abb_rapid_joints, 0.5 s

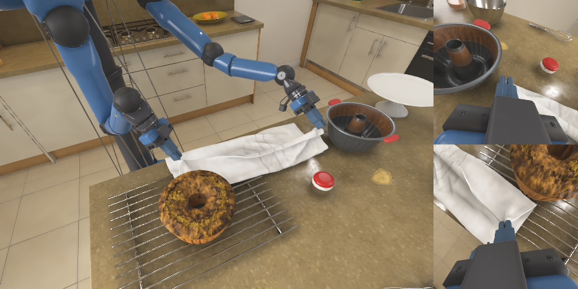R joints 22 -6 143 12 -106 -15, 427 -309 100, 55 0 -84, -1 -100 0, 2. L joints -12 52 41 24 -40 -29, 857 -6 106, 73 -41 -55, -50 -87 -1, 4. Torso joints 689. Camera 745 -711 614, -28 67 -69, 93 36 -4
T_ROB_R: MoveAbsJ [22.2,-5.8,143.2,12.1,-105.8,-15.2], vmax, fine, tool0;
T_ROB_R: g_MoveTo 2.4;
T_ROB_L: MoveAbsJ [-11.9,52.2,40.7,23.5,-39.7,-29.0], vmax, fine, tool0;
T_ROB_L: g_MoveTo 3.6;
Set_torso [688.6];

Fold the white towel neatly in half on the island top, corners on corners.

T_ROB_R: MoveAbsJ [17.1,-6.2,143.3,5.8,-109.0,-8.2], vmax, fine, tool0;
T_ROB_R: g_MoveTo 0.4;
T_ROB_L: MoveAbsJ [-9.8,55.2,36.5,28.9,-46.3,-37.5], vmax, fine, tool0;
T_ROB_L: g_MoveTo 0.8;
